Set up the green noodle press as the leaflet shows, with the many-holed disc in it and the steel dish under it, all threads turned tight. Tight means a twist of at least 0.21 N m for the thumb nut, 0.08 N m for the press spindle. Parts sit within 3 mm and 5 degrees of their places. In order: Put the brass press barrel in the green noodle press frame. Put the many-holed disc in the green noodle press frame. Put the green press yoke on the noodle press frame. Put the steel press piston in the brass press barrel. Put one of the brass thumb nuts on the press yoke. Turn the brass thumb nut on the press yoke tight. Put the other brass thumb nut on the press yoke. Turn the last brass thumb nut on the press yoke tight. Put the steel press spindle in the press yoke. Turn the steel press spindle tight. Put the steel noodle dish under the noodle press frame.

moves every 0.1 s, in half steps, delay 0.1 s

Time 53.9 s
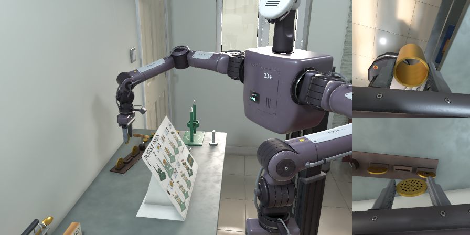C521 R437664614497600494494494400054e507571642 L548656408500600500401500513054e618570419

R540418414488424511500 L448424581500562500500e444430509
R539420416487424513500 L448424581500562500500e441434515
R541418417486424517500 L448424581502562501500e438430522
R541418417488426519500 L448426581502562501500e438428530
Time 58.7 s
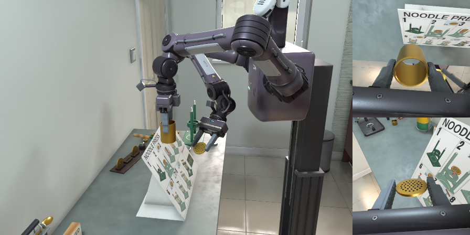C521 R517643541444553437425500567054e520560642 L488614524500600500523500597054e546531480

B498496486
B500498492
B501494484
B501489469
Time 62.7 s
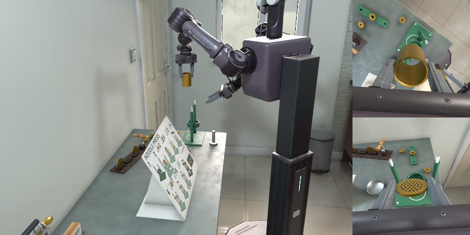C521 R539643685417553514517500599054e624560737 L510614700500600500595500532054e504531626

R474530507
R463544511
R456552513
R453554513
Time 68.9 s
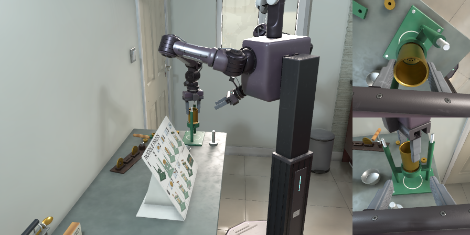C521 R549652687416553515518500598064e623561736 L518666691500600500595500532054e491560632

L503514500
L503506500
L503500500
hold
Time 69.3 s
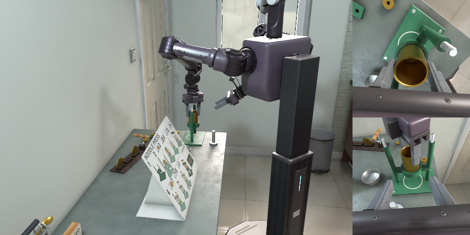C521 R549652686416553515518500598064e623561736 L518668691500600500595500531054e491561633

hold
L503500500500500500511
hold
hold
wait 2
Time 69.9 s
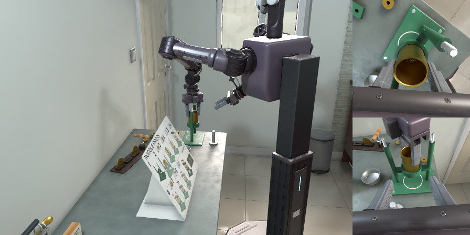C521 R549652686416553515518500598064e623561736 L518668691500600500595500531057e491562633

hold
R504502495501498496470 L504492498
R504510485502496488500 L504480498
R505518475500492482500 L503464500
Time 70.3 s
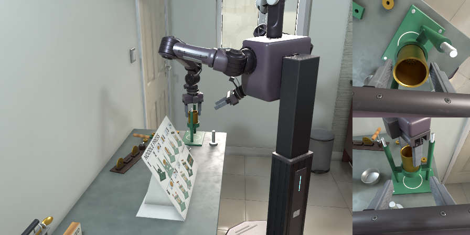C521 R549653686418555514517499599064e626565738 L518667691500600500595500531065e491561633

R504526470499488473500 L503454497
R505532468500486469500e490542502 L503448497
R508536462499482463500e462516487 L501436498
R507542454500476456500e445506475 L500420497
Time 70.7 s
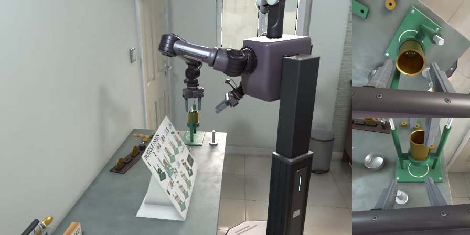C521 R549659679430571507507498600034e625574739 L518657691500600500595500531065e491556629

R508540455499478457500e448506472 L482420488500492500481
R510528466497484469500e462500479 L446444471500480500500
R508516481498490483500 L417480468500470500500
L403516480500464500500e491516467
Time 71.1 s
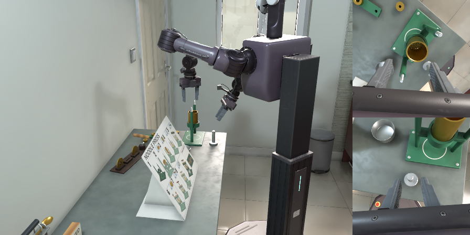C521 R551667671451587496492500600034e616575734 L510643687500600501591499541064e490553617

R503500500 L403548498499462502500
L412568518499462502500
L418578531499464502500
L420580535500464503500e496550551
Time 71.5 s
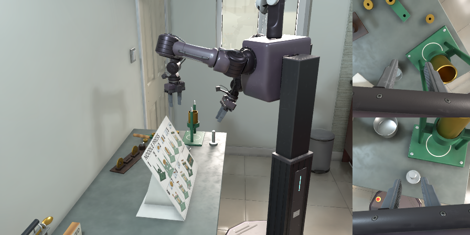C521 R551667671452587496491499600034e616575734 L488655688501600500576500565046e488559621

L421582533502464501500e500556554
L422582532502464501500
L428576531502466501500
L436568530502470501500
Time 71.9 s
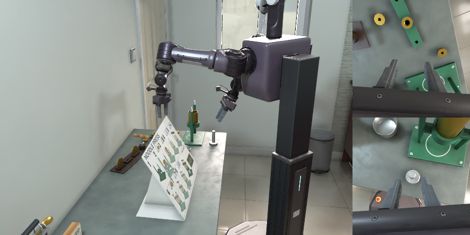C521 R551667670452587496491499600034e616575734 L470673695500600499555500583046e489571633

L451552525502478501500
L470534517500486503500
L487518510500492503500
hold
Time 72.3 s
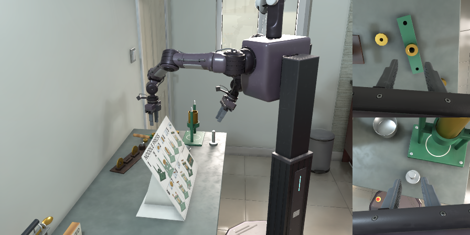C521 R551667671452587496491499600034e616575734 L460683700500600499542501591046e492578642

hold
L504498498502500501500
L503498500
hold
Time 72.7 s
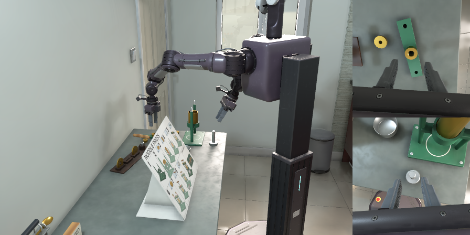C521 R551667670452587496491499600034e616575734 L459684700500600500541500591046e492579641

hold
hold
L505496497
hold
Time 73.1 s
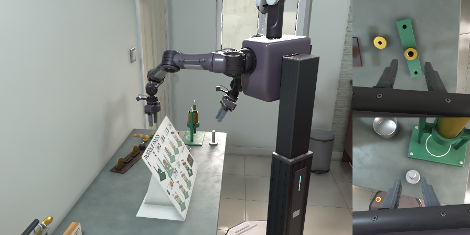C521 R551667671452587496491499600034e616575734 L460684700499600500541500591046e492578641

hold
hold
R498508499 L503508500
R496522499498498499500 L503520500
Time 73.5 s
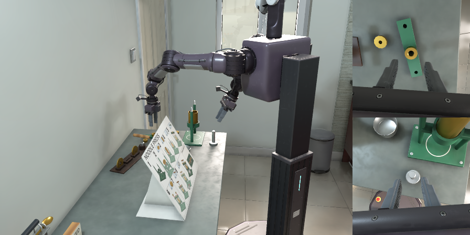C521 R550668671452587496491499600034e616575734 L460684700499600500541500591046e492579641

R488542498 L504538498
R482556500 L504554498
R480558499 L503556497e517554527
R481550498 L503550500501500498500
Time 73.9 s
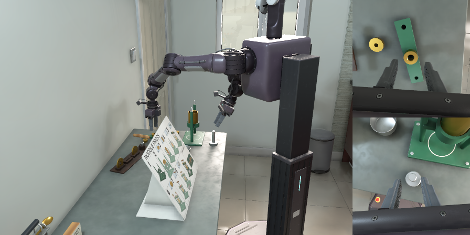C521 R547678671452588495490500600034e613582732 L459694700500600500541500591046e495587645

R487536497 L503536497
R491522498 L504522498
R496510499 L504508498
hold
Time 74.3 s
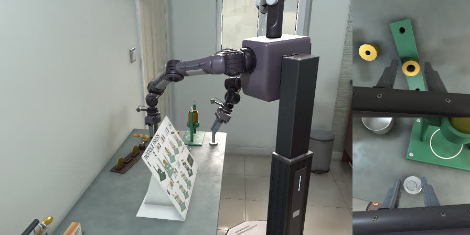C521 R543685670452588495490500600034e611586730 L459701700501600500541499591046e497592647

hold
hold
R503498500500500500466 L504498498499500502460
L504498498499500502460
L505496497500500500460
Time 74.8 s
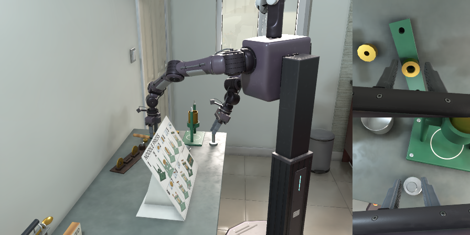C521 R543685670452588495490500599034e611586730 L459702700500600500541500591046e497592647

L503496497500500500460
hold
L504496498
hold
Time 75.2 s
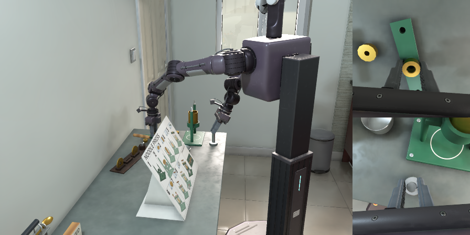C521 R543685670452588495490500599017e611586730 L459702700500600500541500591029e497592647

hold
R504492498 L504488498
R503482500 L504476498
R501460498 L505448497500502500500
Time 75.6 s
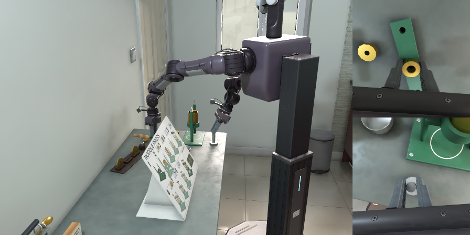C521 R543684670453588495490500599017e611585730 L459700700500600500541500591029e496591646

R504436498 L509420495500508500500
R509414508 L516402490502526501500
R517404524 L531408481500554500500
R521400541500502500500 L540422476498572499500
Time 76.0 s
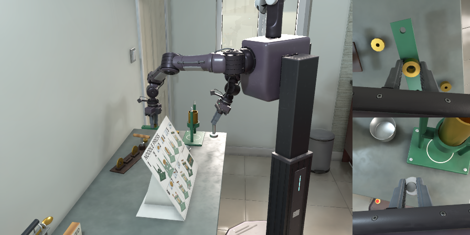C521 R545667673453588495490500599017e616575734 L462682698500600500561500580029e491577637

R523400550 L543432479498578499500e488460464
R511400553e559434520 L542436480500580500500e491464467
R489400551e545438508 L541436479500580500500e496460471
R463402542502500501500e523448498 L539436478500578500500e499458473
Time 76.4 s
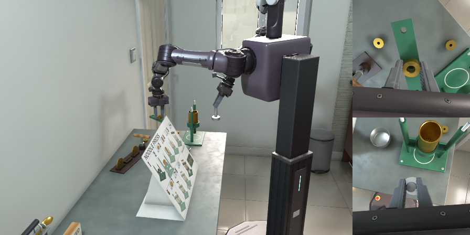C521 R546646684453588495491501600017e628561738 L471668694500600500595500530029e488567628

R441406534e499458489 L540438476500578500500e502460473
R434418526e486466483 L540440476498578499500e503464477
R442432520e481472482 L539440478498574499500e504466480
R457448514 L532450483500560500500e504474485
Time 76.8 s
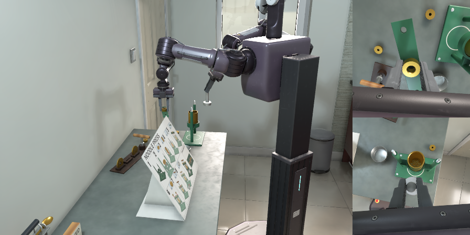C521 R533629690453588495491500600017e626553735 L479656689500600500596500472029e489559620

R474464510 L526464490500542500500e504482493
R489480507 L516480493500524500500e503492500
R497490503 L507488498
L504494498
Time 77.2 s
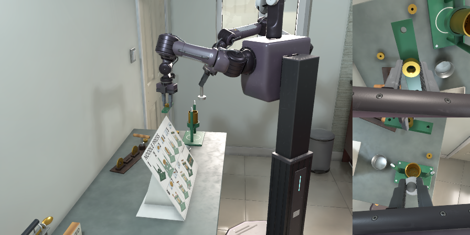C521 R528624692453588496491500600017e624551733 L482651688500600500588500453029e489556618

R504496498 L503494500500500500500
hold
hold
hold
R496504499
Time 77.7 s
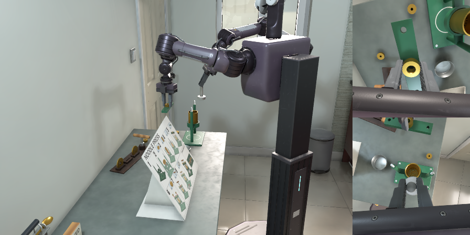C521 R528624692453588496491500600017e624551733 L482651688500600500588499452029e489556618

R484516497
R467532496
R454544496
R456548497
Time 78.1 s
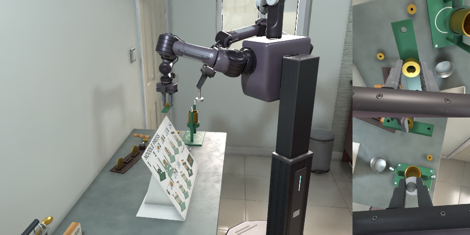C521 R522630692453588495491500600017e617555731 L482651688500600500588500453029e489556618

R468544497
R488536498499502502500
R501528498
R507520498500500500500
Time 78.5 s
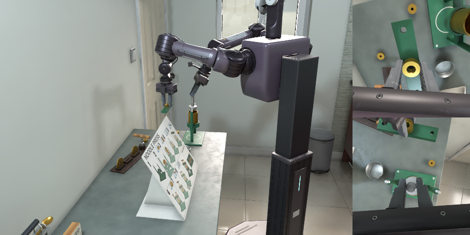C521 R516640691453588495492501600017e613560730 L482651688500600500588499453029e489556618

R506516499
R504522498
R504532498
R504540498
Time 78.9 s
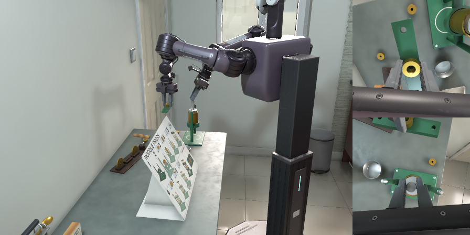C521 R516645691453588495491500600017e611564729 L482651688500600500588500452029e489556618

R503544500
R506544499
R506540499
R504530498
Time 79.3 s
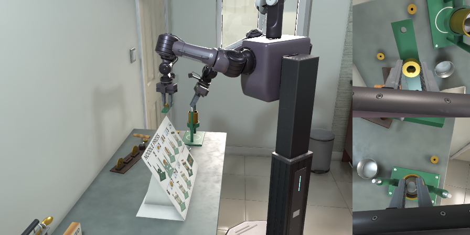C521 R516656692453588496491500600017e610569729 L482651688500600500588500453029e489556618

R504520498
hold
hold
R504496498
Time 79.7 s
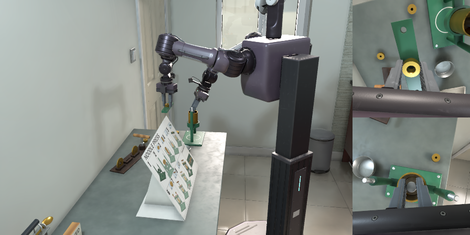C521 R516660691453588496491500600017e610571729 L482651688500600500588500453029e489556618

hold
R504498498500500500510
R504498498500500500506
hold
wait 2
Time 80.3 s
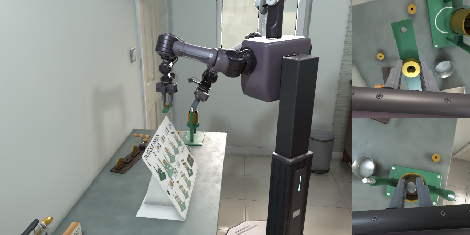C521 R516660691453588496491500600023e609571729 L482651688500600500588500453029e489556618

hold
R504496501
R504486501e497490497
R504472498e501480498 L506494499
R504450498 L513490500
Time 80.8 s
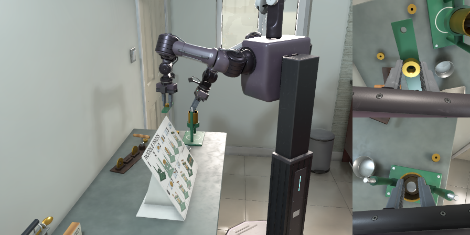C521 R516658691453588495491500600023e610569729 L482651688500600500588500453029e489556618

R506428499 L523482501
R523414498499500504500 L542466503
R544418497500500510540 L560454506
R573442496499500520540 L579442511
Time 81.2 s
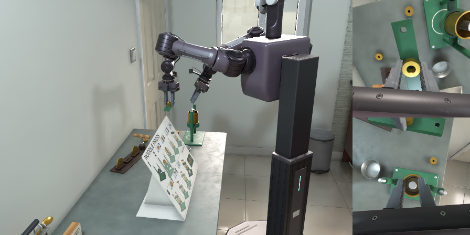C521 R518643691451587495491501600023e617560732 L488647688500600500588500453029e490554618

R590478494498498527540 L591434513
R575532494496498530540 L599436512e518460520
R546582494496498530540 L600444507e524452525
R524606493497500529540e545596521 L601474500e518468528
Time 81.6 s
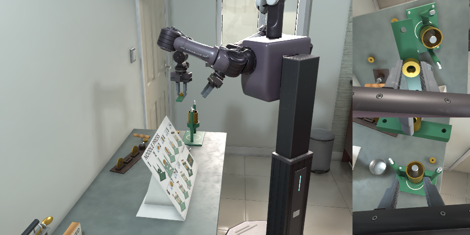C521 R534643690434575493490500600056e635569742 L508634691500600500588500453029e493546621

R515608494497500526530e535594511 L600502492e512488533
R513598497498500522500 L590520486e508500535
R511582499499500520500 L574526486e506506534
R510556498500498516500 L553522489e504506527
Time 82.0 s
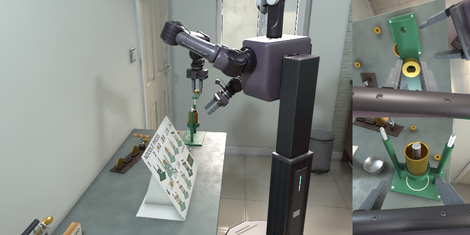C521 R537665690422562492490501600093e641588743 L528635690500600500588500453029e495545628

R508534499500498510500 L532512493e503504518
L515502497e502502510
R501504498 Le502502504
L501496498
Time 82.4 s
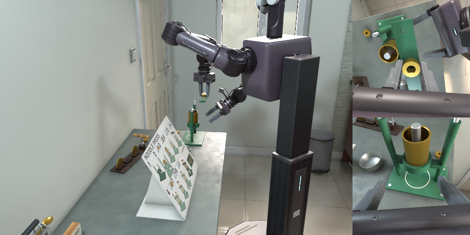C521 R538672690418557491489500599093e642592743 L534638689500600500588500453029e495545630

hold
hold
hold
L493498499
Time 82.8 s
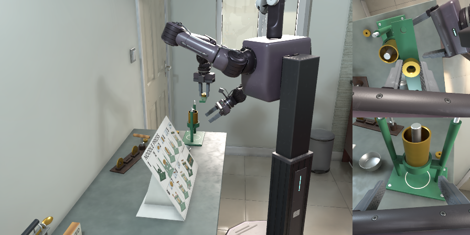C521 R538672690418557491489500599093e642592743 L534638689500600500588500453029e495545630

L480500502500498500500
L461502507500496500500
L444506508500496500500
L442512507500496500500
